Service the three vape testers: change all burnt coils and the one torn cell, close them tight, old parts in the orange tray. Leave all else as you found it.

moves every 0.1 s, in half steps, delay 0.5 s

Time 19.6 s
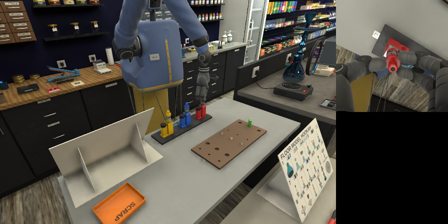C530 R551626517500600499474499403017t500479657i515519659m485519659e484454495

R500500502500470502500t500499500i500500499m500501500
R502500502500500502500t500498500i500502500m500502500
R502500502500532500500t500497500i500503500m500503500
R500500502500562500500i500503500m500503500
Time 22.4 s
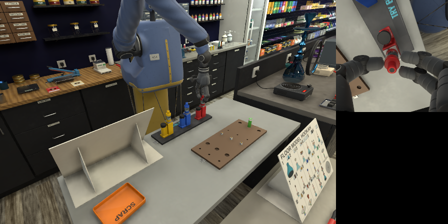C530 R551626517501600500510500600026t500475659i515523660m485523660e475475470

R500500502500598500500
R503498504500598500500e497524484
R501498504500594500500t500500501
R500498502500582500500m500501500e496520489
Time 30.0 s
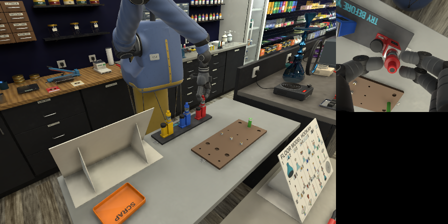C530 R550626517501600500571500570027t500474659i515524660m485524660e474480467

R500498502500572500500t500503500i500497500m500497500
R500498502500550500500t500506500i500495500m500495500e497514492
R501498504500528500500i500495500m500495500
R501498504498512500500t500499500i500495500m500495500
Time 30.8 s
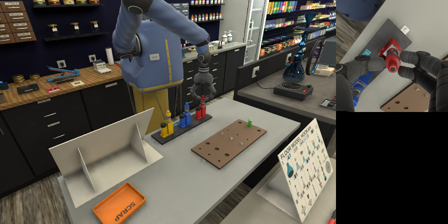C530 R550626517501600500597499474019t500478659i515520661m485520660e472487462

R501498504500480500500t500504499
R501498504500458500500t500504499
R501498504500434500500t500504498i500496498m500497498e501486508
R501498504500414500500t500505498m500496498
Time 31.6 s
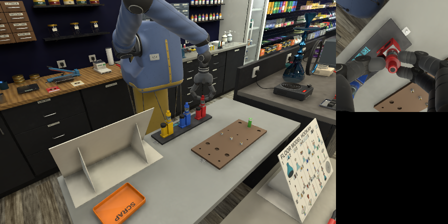C530 R551626517501600500600499503018t500478658i515519660m485518660e473485463

R501498504500402502500
R501496504500404502500e505480515
R501496504500402500500
R501496504498402500500e505478517
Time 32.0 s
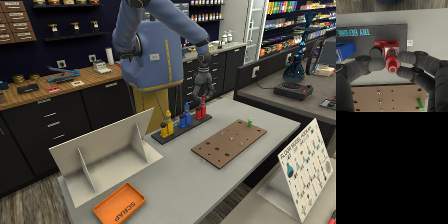C530 R551626517501600500566500575018t500478658i515518660m485518660e474481466

R499496504498404500500
R499496504500404500500e505478517
R499498504500402500500
R499498504500404500500e505480519
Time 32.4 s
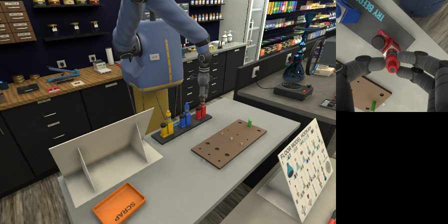C530 R551626517500600500509500600018t500478658i515518660m485518660e475476469

R499496504500404500500
R499496504500404500500e505482517
R499496504500402500500
R499498504500402498500e505480519
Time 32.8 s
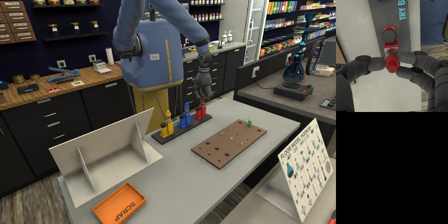C530 R551626517500600500433500575018t500478658i515518660m485518660e477471474

R499498504500402498500
R499496504498404500500
R499496504500404500500e508482521
R499498504500402500500
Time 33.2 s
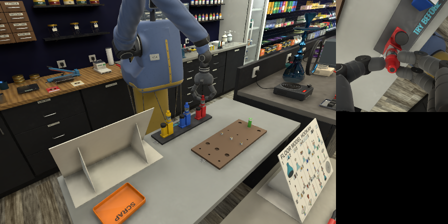C530 R551626517500600500401500512018t500478658i515518660m485518660e478467478

R499496504500402500500e506482521
R499496504500404500500
R498498502500402500500e506484521
R498498502500402500500
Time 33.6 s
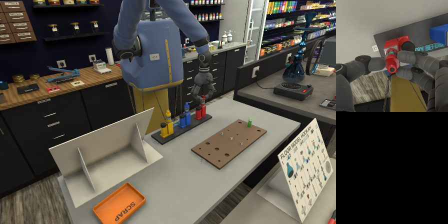C530 R551626517500600500413500451018t500478658i515518660m485518660e480462483

R500496502500404500500e508482523
R500496502500408500500
R500498502500420500500
R500498502500436500500t500504498i500496498m500496498e507490515
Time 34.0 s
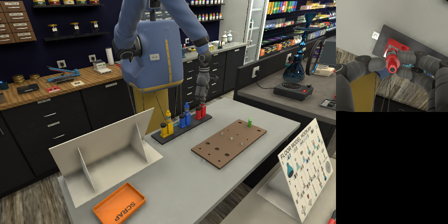C530 R551626517500600499478500403018t500478658i515518660m485518660e482458489

R500496502500460500500t500501500i500499500m500499500
R500496502500486500500t500499500i500501500m500501500
R500498502500520500500t500498500i500503500m500503500
R500498502500550500500t500496500i500504500m500504500
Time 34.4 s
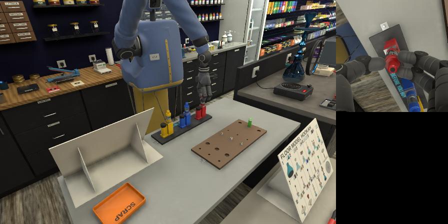C530 R551626517500600499535499406018t500478658i515518660m485518660e484454493

R500498502500576500500e494516477
R501498504500592500500
R501498504500598500500t500500499i500502500m500502500e491522471
R503498504500596500500t500501500
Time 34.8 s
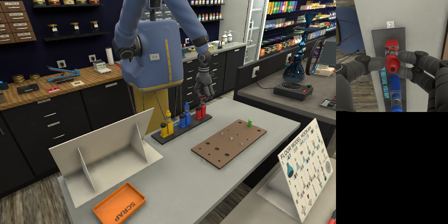C530 R551626517501600499545499411020t500476659i515519660m485519660e484453495

R500498502500596500500e492522475
R501500504500596500500m500501500
R501498504500598500500e494522475
R502498502500596500500
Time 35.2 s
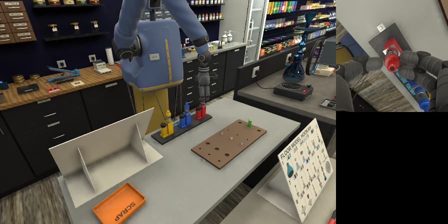C530 R550626517501600500474500403027t500474658i515523660m485523660e482457489

R501498504500596500500
R501500504500598500500e494524477
R500498502500598500500
R500498502500596500500
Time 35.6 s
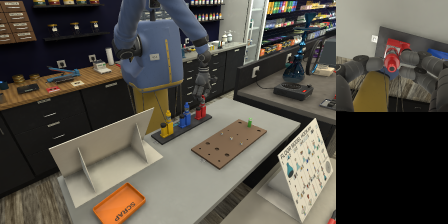C530 R550626517501600500422500438027t500474659i515524660m485524660e480461484

R501498504500596500500e495522481
R500500502498598502500
R501498504500598502500
R502498502500596500500e492524477
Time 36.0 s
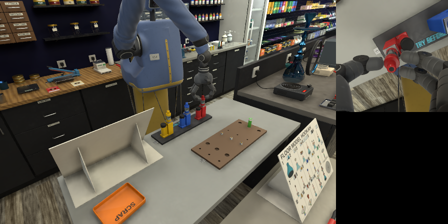C530 R551626517501600500401501514027t500474659i515524660m485524660e478466479

R500498502500596500500
R501500504500596500500e497522482
R501500504498596500500
R503498504498598500500
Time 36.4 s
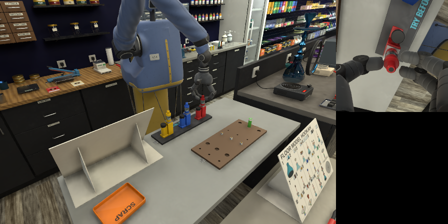C530 R551626517500600500429500570027t500474659i515524660m485524660e476471474

R501498504500596500500e493524481
R500498502500598500500
R500498502500598500500e493524483
R501498504500596500500
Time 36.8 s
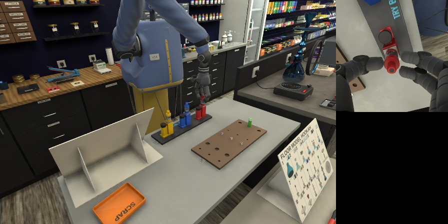C530 R551626517501600499502501600027t500474659i515524660m485524660e475475471

R501498504500596500500e495522483
R503498504500596500500
R500500502500596500500e495524485
R500500502500590500500
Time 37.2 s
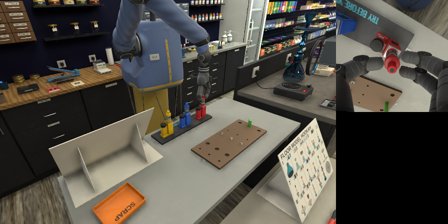C530 R551626517501600500562500578027t500474659i515524660m485524660e474479467

R500498502500576500500t500501500i500499500m500499500
R500498502500554500500t500505500i500495500m500495500e497512492
R501498504500530500500t500505500
R503496504498512500500t500505500i500495500m500495500
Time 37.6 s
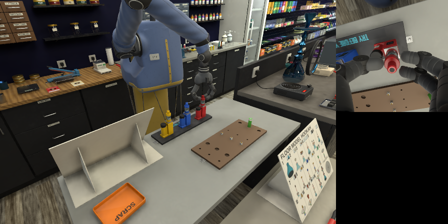C530 R550626517500600500600500509027t500474659i515524660m485524660e473484464

R503498504t500498500i500495500m500495500
R503498504500500500500t500498499i500499500m500495500
Rt500501498i500499499m500499499
Rt500506497i500498498m500498498
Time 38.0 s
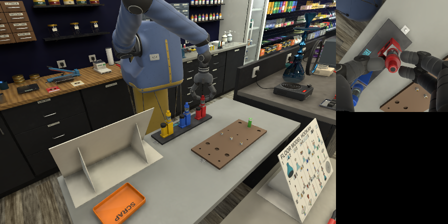C530 R550626517500600500597500475020t500477659i515520660m485520660e472486462

R501498504500486500500t500507497i500497498
R501498504500464500500t500505498
R501498504500438500500m500497499
R501498504498418500500t500505498i500496498m500496498e504482511
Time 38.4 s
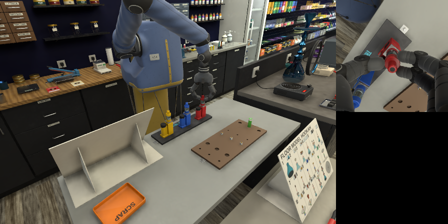C530 R551626517500600500597500474020t500476659i515518660m485518660e473486462

R501498504498406500500t500506498
R501498504500404500500e502480514
R501498504500404502500t500505498
R501498504500404500500i500496499e505480515
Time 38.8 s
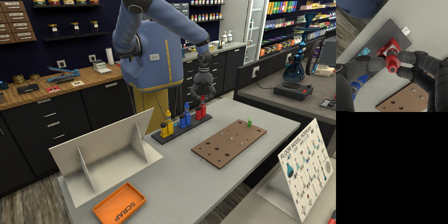C530 R551626517501600500600499499018t500477658i515518660m485518660e473486462

R501498506500406500500
R501496504498406500500
R501498504498404500500e507482515
R499498504500404500500
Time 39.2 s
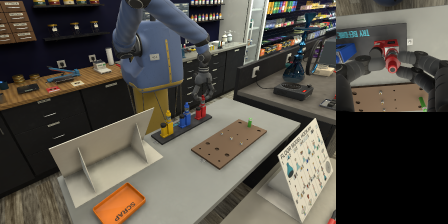C530 R551626516500600500576500565018t500478659i515518660m485518660e474481466

R499498504500404502500e505480515
R499498504500404500500
R499498504498404500500e507480519
R499498504498406500500
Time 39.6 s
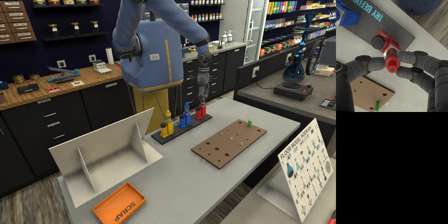C530 R551626517501600500506500600018t500477659i515518660m485518660e475476469

R499498504500406500500e505480519
R499498504500404500500
R498498502500404500500e505480517
R498498502500404500500
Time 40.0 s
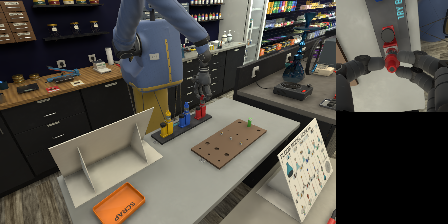C530 R551626517500600500446500584018t500477659i515518660m485517660e476472473

R501498504500404500500e505482517
R500498502500404500500
R500498502500406500500e505482519
R500498502500416500500
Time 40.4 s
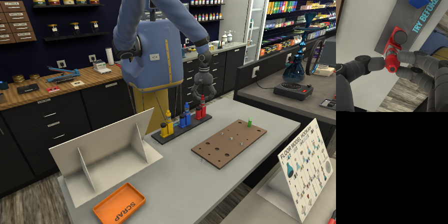C530 R551626517500600500404500528018t500477659i515517660m485517660e478467478

R500498502500432500500
R500498502500454500500
R500496502500474498500
R501490504e497492505
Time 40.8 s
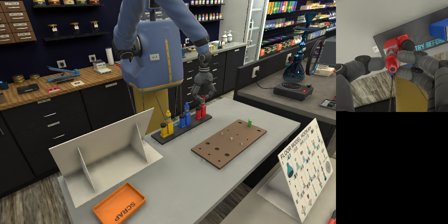C530 R551626517500600500413500451018t500477659i515518660m485518660e479463483

R499484504500498500500
R501486504
hold
hold
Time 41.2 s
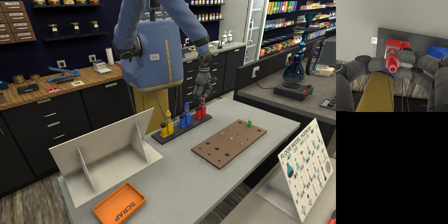C530 R551626517500600500431500427018t500477659i515518660m485518660e480461485

hold
R508488499500510500500
R517480495500524502500
R534488488500548502500t500504499i500496497
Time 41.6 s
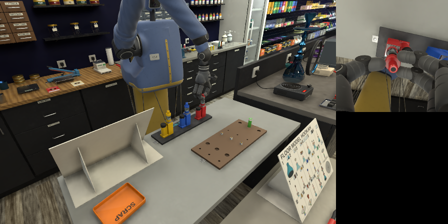C530 R551624517500600500432500427018t500478658i515518660m485518660e479459486

R549502481500572500500e522530484
R553510479498586500500
R551512481498592500500
R548512482498592500500e521548472
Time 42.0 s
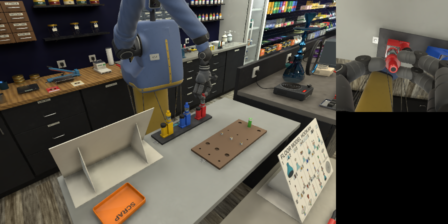C530 R553621516500600500423500436018t500478658i515518660m485518660e478459486

R542512483498594500500e520546474
R538514487498594498500e520548474
R538516487498592498500e520550474
R536520488498592500500e520554474
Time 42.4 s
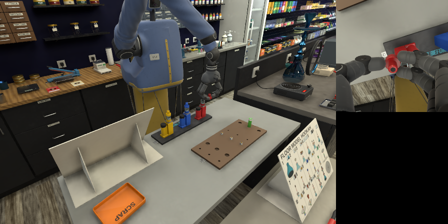C530 R563623511499600500401500487018t500478659i515518660m485518660e483466481

R532526488498592500500e520558472
R529530491498594500500e520562472
R525534492498594500500e518564473
R519540495498594498500e516566473
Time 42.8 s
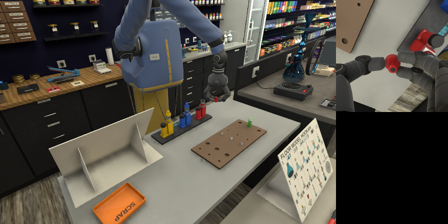C530 R572627507500600500416500554018t500478659i515518660m485518660e487476476

R514542498498594498500e511568472
R508546501498592500500e511572472
R504552501500592500500e509576472
R502558502498592500500e507578472
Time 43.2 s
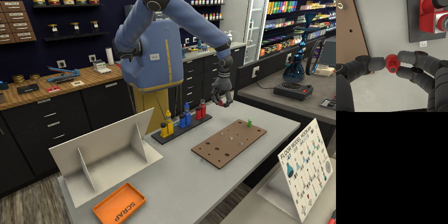C530 R578633504499600500471500596018t500478659i515518660m485518660e491489470

R500564502498588500500e508582474
R501560504498560498500e507566483
R501550504500532498500
R501534504500514500500
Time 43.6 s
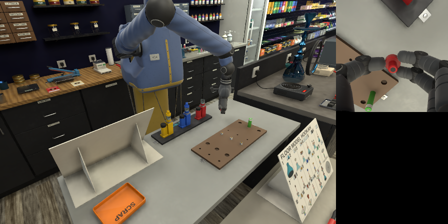C530 R580644504500600500539500592018t500478659i515518660m485518660e494504465

R500518502t500503499i500496498m500497499
R500506502t500501500i500499500m500499500
R500502502t500499500i500501500m500501500
Rt500498500i500502500m500502500
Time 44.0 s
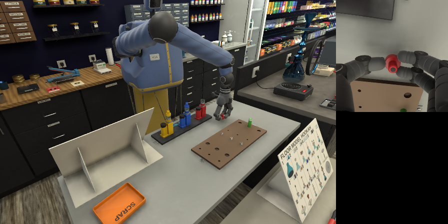C530 R580658504500600500578500563018t500478659i515518660m485518660e495518461

Rt500497500i500504500m500504500
Rt500496500i500505500m500505500
Rt500493500i500509500m500509500
Rt500495500i500507500
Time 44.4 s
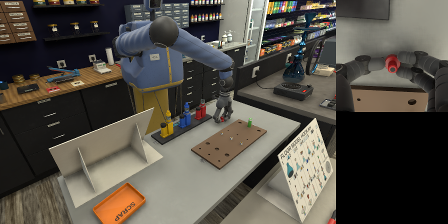C530 R580659503500600500578500562019t500477659i515519660m485518660e496520460

Rt500497500
hold
hold
hold
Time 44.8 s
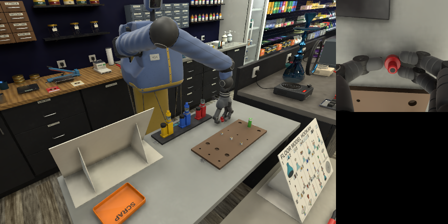C530 R580660503500600500578500563029t500472659i515524660m485523660e496520460

Rt500501500
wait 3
R500484502
R500468502
R501450504
R497438505e487458504
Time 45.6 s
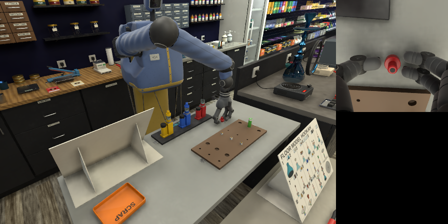C530 R580660503500600500578500563036t500470659i515528660m485528660e496520460

R487424508
R472418515
R451422523
R434426530e448450493
R423434536e444450494
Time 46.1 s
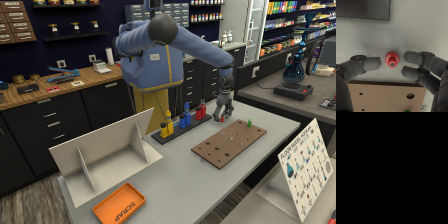C530 R580650504500600500578500563036t500470659i515528660m485528660e493513461

R421440538e442454492
R427452535
R438462531500500502500
R455484522
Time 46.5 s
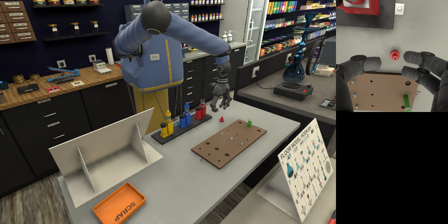C530 R572636507500600500578500563036t500470659i515528660m485528660e484502460

R474502515
R489508508
hold
hold
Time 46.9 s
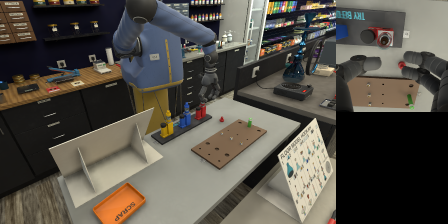C530 R554623515501600499578500563036t500470659i515528660m485528660e472493459

hold
hold
R501516504t500504500i500496500m500496500
R501532504t500501500i500499500m500499500
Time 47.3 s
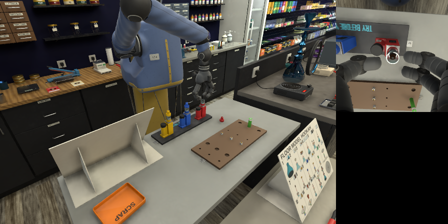C530 R550624516500600500578500563036t500470659i515528660m485528660e471493458

R503532504t500502499i500499500m500499500
R502520502t500499500
R500510502t500501499i500498499m500498499e500506498
Rt500502500i500497500m500497500
Rt500501500i500499500m500499500
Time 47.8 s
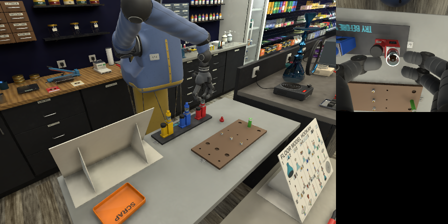C530 R550627517500600500578500563032t500472659i515526660m485526660e472496457

Rt500502501i500498501m500498501
R501498504t500504500i500495500m500495500
Rt500504500
Rt500504500i500495500m500495500
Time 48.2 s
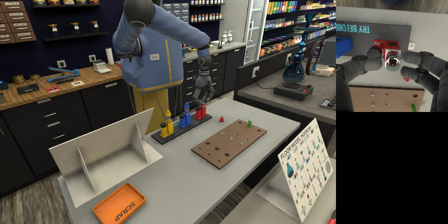C530 R550630516500600500578500563029t500473658i515525660m485525660e473498457

Rt500503500i500495500m500495500
Rt500498500i500495500m500495500
Rt500499500i500499500m500499500
Rt500501498i500500499
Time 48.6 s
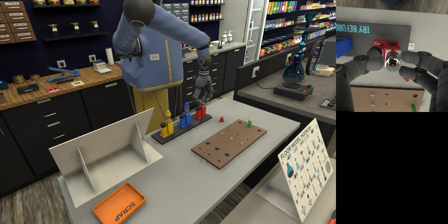C530 R550630517500600500578500563021t500477658i515521660m485521660e473498457

Rm500500499
Rt500504499i500499499m500498499
Rt500503500
Rt500502500i500498500
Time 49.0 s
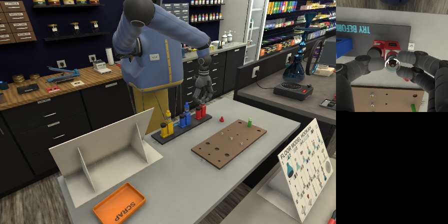C530 R550630517500600500578500563019t500476659i515518660m485518660e473498457

hold
R500496502
R500484502
R503472504
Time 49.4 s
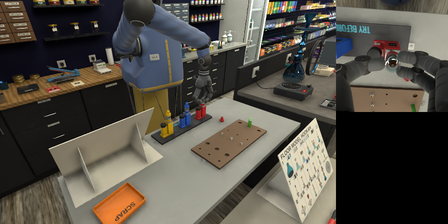C530 R550630517500600500578500563018t500478658i515519660m485519660e473498457

R502460502
R502456498
R503466483
R508486466e479492494
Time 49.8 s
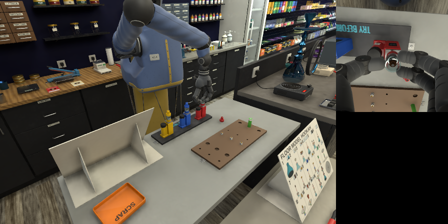C530 R550629517500600500578500563018t500478658i515518660m485519660e473497457

R512506443e478506488
R517518424e477518484
R519526413500500500500e478526481
R521530409e482528481
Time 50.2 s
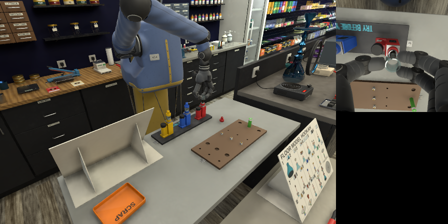C530 R551621514500600500578500563018t500478658i515518660m485519660e469492458

R517534422e489530484
R512540441e498532486
R508558466e507544484
R504578487e518556485
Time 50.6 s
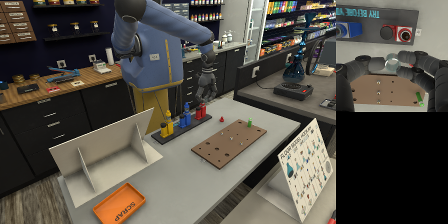C530 R554625499500600501578500563018t500478658i515518660m485519660e465495455

R502588500e520562484
R501588504e520564486
R501572504e516554489
R499554504e511542492
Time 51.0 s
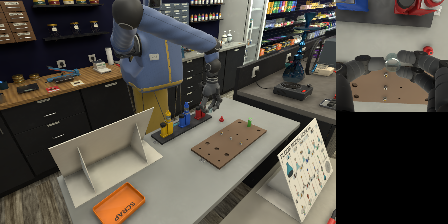C530 R557635485500600501578500563018t500478658i515518660m485519660e464502452

R501530504
R501518504t500501500m500498499
R500506502i500499500m500499500
Rt500499500i500501500m500501500
